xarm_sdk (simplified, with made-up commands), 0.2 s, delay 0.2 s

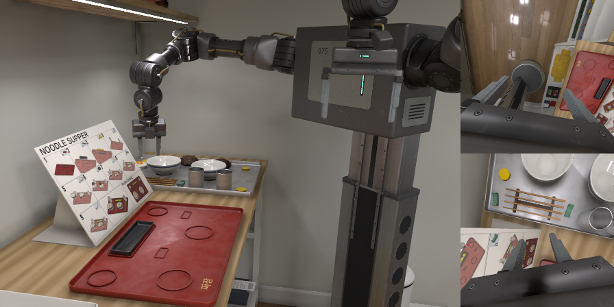R 443 -556 956, -9 -23 -97, -94 33 0, 48. L 359 236 1207, 0 0 -100, 66 -75 0, 110. Base. Camera 979 697 1324, -56 -79 -26, -82 57 2
right.set_servo_cartesian([443.2, -555.6, 956.2, 179.8, -14.4, -109.4])
right.set_gripper_position(373)
left.set_servo_cartesian([359.0, 236.3, 1206.5, 179.9, 0.1, 41.4])
left.set_gripper_position(850)
base.move(0.0, 0.0, 0.0)

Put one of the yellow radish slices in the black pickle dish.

right.set_servo_cartesian([396.3, -650.6, 956.8, 179.9, -19.5, -102.0])
left.set_servo_cartesian([359.1, 236.5, 1206.4, 179.9, 0.1, 41.4])
